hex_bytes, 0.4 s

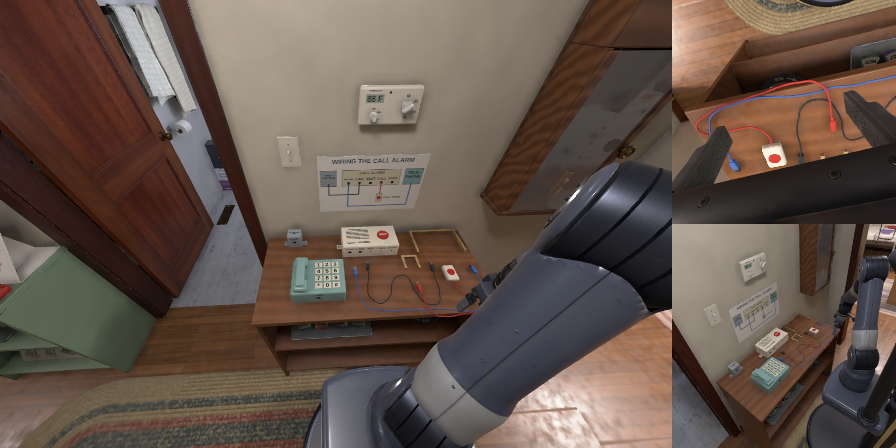R 413 612 302, -2 99 14, -99 0 -13, 110. Base. Head -3 44. Camera 788, 0 69 72, 100 0 0

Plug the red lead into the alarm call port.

56F9ECA3C80374F79B000800800800800800
